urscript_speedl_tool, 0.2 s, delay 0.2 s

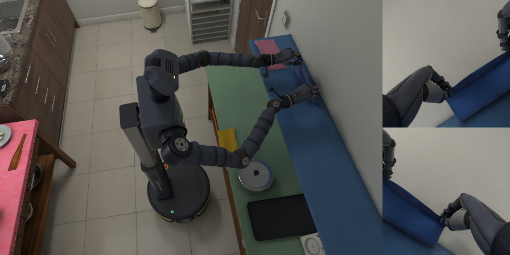R 550 1067 809, 83 50 25, 46 -87 17, 0, tips 15 39 125, 21 53 126, 4 53 127, -13 47 122, -27 49 109. L 520 1067 1010, 87 49 1, -49 87 2, 0, tips 15 -38 126, 21 -53 126, 4 -52 126, -13 -47 122, -28 -49 109. Base. Camera 2378, -5 86 50, 100 6 0

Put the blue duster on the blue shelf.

speedl(in_tool([0.009, -0.064, -0.026, 0.11, 0.01, 0.02]), a=5) # right
rq_move(255) # right
set_thumb([0.000, 0.000, 0.000]) # right
set_index([0.000, 0.000, 0.000]) # right
set_middle([0.000, 0.000, 0.000]) # right
set_ring([0.000, 0.000, 0.000]) # right
set_little([0.000, 0.000, 0.000]) # right
speedl(in_tool([0.008, 0.066, -0.027, -0.14, 0.01, -0.01]), a=5) # left
rq_move(255) # left
set_thumb([0.000, 0.000, 0.000]) # left
set_index([0.000, 0.000, 0.000]) # left
set_middle([0.000, 0.000, 0.000]) # left
set_ring([0.000, 0.000, 0.000]) # left
set_little([0.000, 0.000, 0.000]) # left
set_base([0.000, 0.000, 0.00])
